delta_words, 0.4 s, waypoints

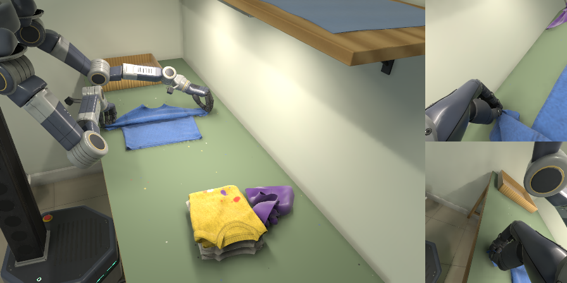R -456 758 1252, 0 100 7, -9 -7 99, 0, tips 15 36 124, 21 48 125, 4 48 125, -13 47 122, -28 49 109. L -11 758 1394, 41 91 -9, -88 42 20, 0, tips 13 -41 125, 20 -48 125, 4 -51 128, -12 -47 122, -27 -49 109. Base. Camera 1563, 1 56 83, 100 -1 0

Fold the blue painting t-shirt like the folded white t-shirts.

R down 2 tipaway 0t502515495i498490495m500496498r500500500l500501500 L down 2t504481493i499510495m501509495r500499500l499499500 B500500500
